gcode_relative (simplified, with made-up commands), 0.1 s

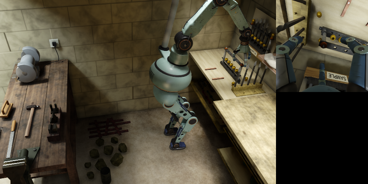R 454 -71 902, 16 -4 -99, 23 97 0, 113, tips 0 -66 147, 55 32 146, -56 32 147. Base. Camera -709 -1613 1963, 16 77 -62, 98 -20 0

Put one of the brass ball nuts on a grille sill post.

G91 G1 X-3.2 Y-5.9 Z-0.1 A-0.5 B1.0 C-3.8 S95.3
M100 (thumb) 0.0 4.1 -0.3
M100 (index) -3.4 -1.9 -0.1
M100 (middle) 2.9 -1.7 -0.1
